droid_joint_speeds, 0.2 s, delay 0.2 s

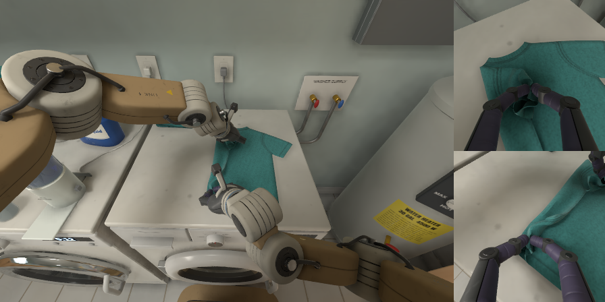R joints 36 1 -79 114 48 -88 94, 381 57 25, 59 39 -70, 55 -84 0, 0, tips 0 -8 145, 0 8 144. L joints 101 -3 -121 67 -36 -9 -133, 596 0 36, 57 -29 -77, -45 -89 0, 0, tips 0 10 146, 0 -6 145. Torso joints 456. Base. Head 3 46. Camera 106 4 477, 69 4 -72, 5 -100 0

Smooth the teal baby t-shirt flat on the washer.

[0.00, 0.00, 0.00, 0.00, 0.00, 0.00, 0.00, 1.00, 0.000, 0.000, 0.000, 0.000, -0.005, 0.000, -0.01, -0.01, 0.00, -0.01, 0.00, 0.00, 0.00, 1.00, 0.000, 0.000, 0.000, 0.000, 0.000, 0.000, 0.000, 0.000, 0.000, 0.00, 0.00, 0.00]
